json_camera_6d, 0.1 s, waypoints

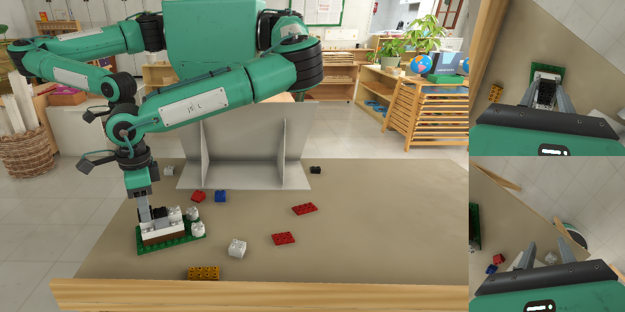R -306 -1 820, 2 89 45, -72 -30 63, 46. L -206 124 621, 2 89 45, -35 -41 84, 41. Base. Camera 1211, -1 -89 -45
{"right": {"position": [-0.306, -0.001, 0.820], "rotation": [-0.695, 0.336, -0.635, -0.718, -0.305, 0.625], "gripper": 0.046}, "left": {"position": [-0.206, 0.124, 0.621], "rotation": [-0.935, 0.173, -0.310, -0.355, -0.413, 0.839], "gripper": 0.041}, "base": [0.000, 0.000, 0.000]}

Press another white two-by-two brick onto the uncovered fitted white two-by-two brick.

{"right": {"position": [-0.306, 0.000, 0.820], "rotation": [-0.689, 0.339, -0.641, -0.724, -0.303, 0.619], "gripper": 0.046}, "left": {"position": [-0.196, 0.098, 0.607], "rotation": [-0.934, 0.168, -0.316, -0.358, -0.415, 0.836], "gripper": 0.042}, "base": [0.000, 0.000, 0.000]}
